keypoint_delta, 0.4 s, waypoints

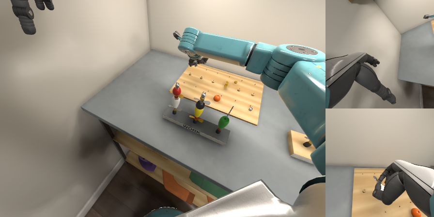R 162 385 595, -10 92 37, 92 -6 40, 1, tips 18 34 106, 18 56 108, 6 44 68. L -224 82 291, -14 99 -1, 27 2 -96, 96, tips 15 12 123, 21 -106 124, 4 -106 125. Base. Head -19 50. Camera 1327, 0 77 64, 100 0 0

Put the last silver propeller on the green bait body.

R524454466481500484467501490t500504498i501494497m500500496 L500500500 B500500500 E501500
